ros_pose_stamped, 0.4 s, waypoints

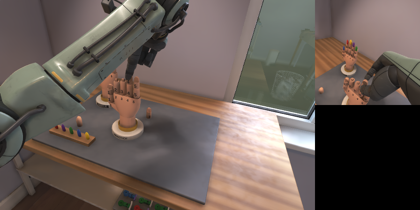R 680 -117 994, -5 35 -94, 95 29 6, 6, tips 21 40 148, 21 76 150, 8 54 76, -13 52 67. Base. Camera 220 -391 1206, 80 32 -52, 40 -91 6
pose: {position: {x: 0.6801, y: -0.1170, z: 0.9939}, orientation: {x: -0.581, y: -0.795, z: -0.128, w: 0.123}}
gripper: {position: 0.0063}
thumb: {thumb_x: 0.0210, thumb_y: 0.0395, thumb_z: 0.1482}
index: {index_x: 0.0211, index_y: 0.0758, index_z: 0.1501}
middle: {middle_x: 0.0081, middle_y: 0.0540, middle_z: 0.0758}
ring: {ring_x: -0.0134, ring_y: 0.0520, ring_z: 0.0671}
base: {forward: 0.0000, left: 0.0000, turn_left: 0.000}

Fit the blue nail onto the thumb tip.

pose: {position: {x: 0.6736, y: -0.0957, z: 1.0145}, orientation: {x: -0.581, y: -0.794, z: -0.128, w: 0.123}}
gripper: {position: 0.0125}
thumb: {thumb_x: 0.0199, thumb_y: 0.0336, thumb_z: 0.1484}
index: {index_x: 0.0201, index_y: 0.0781, index_z: 0.1500}
middle: {middle_x: 0.0081, middle_y: 0.0510, middle_z: 0.0829}
ring: {ring_x: -0.0134, ring_y: 0.0478, ring_z: 0.0752}
